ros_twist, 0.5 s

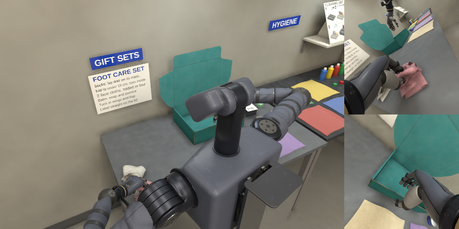R 484 -398 987, 0 0 -100, 98 -22 0, 46, tips 15 16 124, 21 78 126, 4 78 125, -13 78 122, -27 80 109. L 397 122 850, 10 -39 -91, -25 88 -41, 4, tips 15 -40 123, 21 -59 125, 4 -59 125, -13 -55 122, -27 -55 109. Base. Camera -282 430 1809, 66 -48 -58, -61 -79 -3

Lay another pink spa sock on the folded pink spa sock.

right_twist: {linear: {x: 0.000, y: 0.000, z: 0.000}, angular: {x: 0.00, y: 0.00, z: 0.00}}
right_gripper: {position: 0.046}
right_thumb: {thumb_x: 0.000, thumb_y: 0.000, thumb_z: 0.000}
right_index: {index_x: 0.000, index_y: 0.000, index_z: 0.000}
right_middle: {middle_x: 0.000, middle_y: 0.000, middle_z: 0.000}
right_ring: {ring_x: 0.000, ring_y: 0.000, ring_z: 0.000}
right_little: {little_x: 0.000, little_y: 0.000, little_z: 0.000}
left_twist: {linear: {x: -0.001, y: 0.008, z: 0.007}, angular: {x: 0.00, y: 0.00, z: 0.00}}
left_gripper: {position: 0.017}
left_thumb: {thumb_x: -0.004, thumb_y: 0.048, thumb_z: 0.015}
left_index: {index_x: 0.001, index_y: -0.029, index_z: 0.008}
left_middle: {middle_x: 0.001, middle_y: -0.023, middle_z: 0.006}
left_ring: {ring_x: 0.000, ring_y: -0.021, ring_z: 0.001}
left_little: {little_x: -0.001, little_y: -0.018, little_z: 0.000}
cmd_vel: {linear: {x: 0.000, y: 0.000}, angular: {z: 0.000}}
